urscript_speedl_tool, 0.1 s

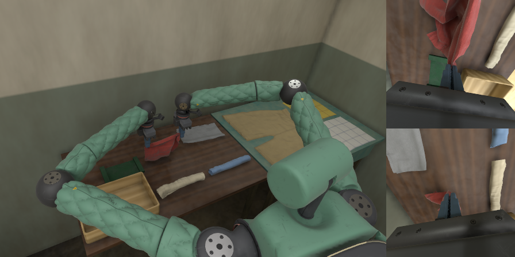R 6 911 1104, -1 100 0, 49 1 -87, 3. L -161 910 1013, 0 100 0, 48 0 -88, 3. Camera 1073, 5 62 79, 100 -7 0

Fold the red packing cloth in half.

speedl(in_tool([0.000, 0.084, 0.049, 0.00, 0.00, 0.00]), a=5) # right
rq_move(252) # right
speedl(in_tool([0.001, 0.084, 0.050, 0.00, 0.00, 0.00]), a=5) # left
rq_move(242) # left
